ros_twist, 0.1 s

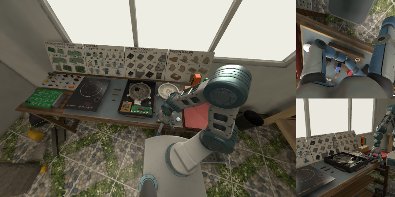R 313 56 34, 7 -3 -100, 44 90 0, 4, tips 0 -11 128, 120 0 142, 0 12 128, -120 0 142. Base. Head 3 55. Camera 12 167 760, 57 3 -82, 5 -100 0

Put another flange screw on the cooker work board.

twist: {linear: {x: 0.000, y: 0.000, z: -0.012}, angular: {x: 0.00, y: 0.00, z: 0.00}}
gripper: {position: 0.001}
thumb: {thumb_x: 0.000, thumb_y: 0.000, thumb_z: 0.000}
index: {index_x: 0.000, index_y: 0.000, index_z: 0.000}
middle: {middle_x: 0.000, middle_y: 0.000, middle_z: 0.000}
ring: {ring_x: 0.000, ring_y: 0.000, ring_z: 0.000}
cmd_vel: {linear: {x: 0.000, y: 0.000}, angular: {z: 0.00}}
head: {pan: 0.00, tilt: 0.00}
